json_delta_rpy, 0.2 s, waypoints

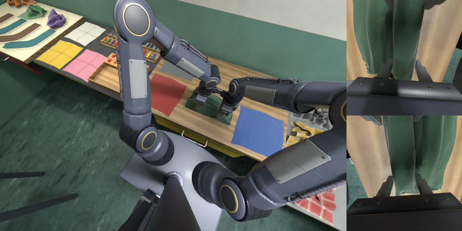R 399 -56 871, 0 0 -100, 100 6 0, 55. L 390 66 871, 1 0 -100, -100 -6 -1, 55. Base. Head 30 66. Camera 25 30 1463, 35 20 -92, 50 -87 0

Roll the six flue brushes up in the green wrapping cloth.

{"right": {"position": {"x": 7.6, "y": -4.0, "z": 23.5}, "rotation": {"roll": 0.0, "pitch": 0.0, "yaw": -2.5}}, "left": {"position": {"x": 6.3, "y": 4.5, "z": 23.5}, "rotation": {"roll": -0.2, "pitch": 0.5, "yaw": 2.5}}}
